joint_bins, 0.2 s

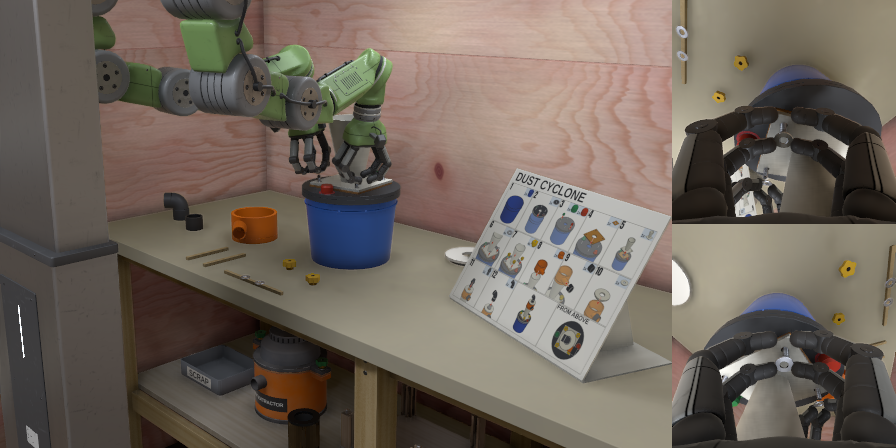R joints -14 18 44 41 50 -121 -102, 605 -27 207, 6 16 -99, -94 35 0, 11, tips 18 -13 130, 18 13 130, -18 15 131, -18 -15 131. L joints -6 5 59 39 51 -122 -106, 587 108 207, 8 -16 -98, 91 41 0, 11, tips 18 14 131, 18 -13 131, -18 -15 131, -18 15 131. Torso joints 819. Base. Camera -667 -1256 594, 67 69 -27, 72 -70 0

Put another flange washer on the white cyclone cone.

128 128 128 128 128 128 128 22 128 128 128 128 128 128 128 127 127 128 128 128 128 127 127 129 127 129 127 22 128 128 128 128 128 128 128 128 127 128 127 127 128 128 128 128
